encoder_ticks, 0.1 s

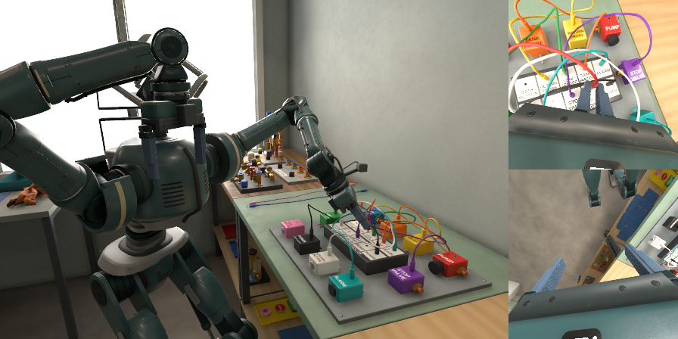R joints 156 45 -110 107 -38 105 -119, 300 -189 367, 0 0 -100, 0 100 0, 110. L joints -51 139 44 111 70 -60 -85, 545 251 124, 58 20 -79, 35 -94 2, 10. Torso joints 294. Base. Camera 750 -601 519, -54 80 -27, 83 55 -3
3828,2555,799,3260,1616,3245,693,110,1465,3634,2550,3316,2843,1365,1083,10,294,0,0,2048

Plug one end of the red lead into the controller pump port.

3828,2554,799,3260,1616,3245,693,110,1449,3637,2539,3319,2815,1376,1101,0,294,0,0,2048
